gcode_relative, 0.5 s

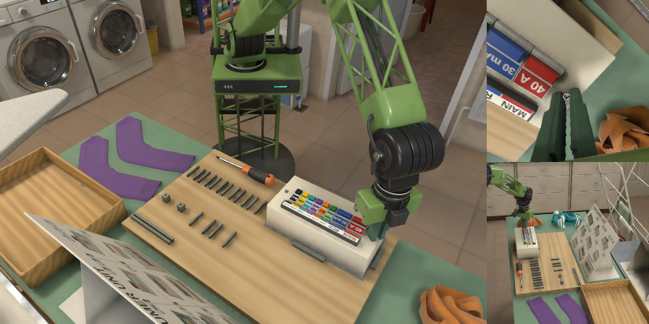R 959 305 91, 0 0 -100, -30 95 0, 7. Base. Camera 1437 63 720, -75 -5 -66, -4 100 -3

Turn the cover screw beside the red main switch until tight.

G91 G1 X0.2 Y-3.6 Z0.9 A-0.1 B0.0 C-44.3 S0.0
